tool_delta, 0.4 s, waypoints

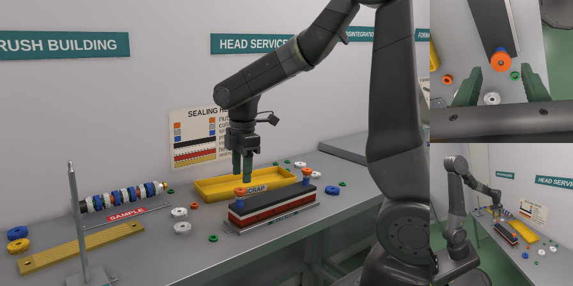R 71 341 794, 1 100 0, 38 0 -93, 50. Base. Camera 1283, 0 30 95, 100 0 0

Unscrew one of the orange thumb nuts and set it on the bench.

R497499545500500500496 B500500500
